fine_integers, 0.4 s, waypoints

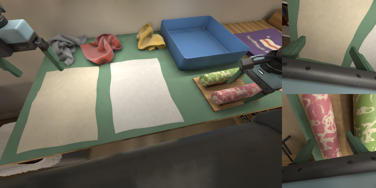R 356 -429 48, -1 0 -100, 100 3 -1, 80. L 508 240 152, 0 0 -100, 0 -100 0, 110. Base. Head -12 58. Camera 215 -14 383, 52 -11 -85, -21 -98 0
35621,-42902,4793,-21880,-22482,51,8049,50781,24008,15220,31413,11,-5,11000,0,0,0,-2104,10109

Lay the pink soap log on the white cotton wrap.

35614,-42901,3432,-21879,-22466,41,6949,50783,24007,15217,31414,10,-7,11000,-11,-22,-2,-2094,10095
